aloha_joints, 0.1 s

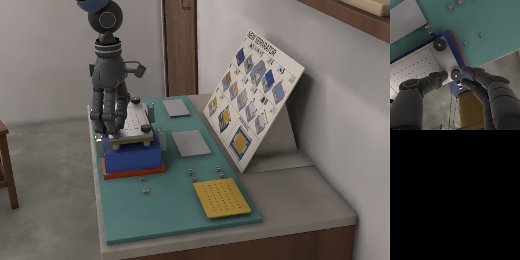R joints 137 27 -121 126 -60 29 -58, 587 -80 135, 0 0 -100, -45 -89 0, 30, tips 0 -27 177, 15 26 178, -15 26 178. Torso joints 525. Base. Camera 577 -1286 650, 15 90 -41, 98 -18 -2
[2.389, 0.468, -2.117, 2.200, -1.043, 0.503, -1.005, 0.20, 0.000, -0.027, 0.177, 0.015, 0.026, 0.178, -0.015, 0.026, 0.178, 0.525, 0.000, 0.000, 0.000]

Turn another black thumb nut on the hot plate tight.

[2.405, 0.469, -2.105, 2.189, -1.054, 0.531, -1.003, 0.18, 0.000, -0.024, 0.177, 0.015, 0.023, 0.178, -0.015, 0.023, 0.178, 0.525, 0.000, 0.000, 0.000]
